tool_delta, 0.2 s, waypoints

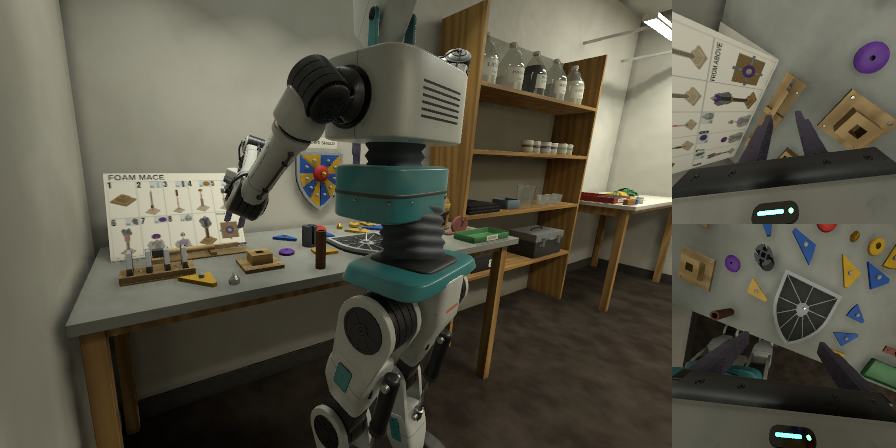R 116 23 1098, 0 100 0, 69 0 72, 128. L -336 219 1025, -32 94 11, 90 34 -29, 42. Base. Camera 1100, 1 21 98, 100 -3 0

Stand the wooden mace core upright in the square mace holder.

R501499500 L479470537503477542500
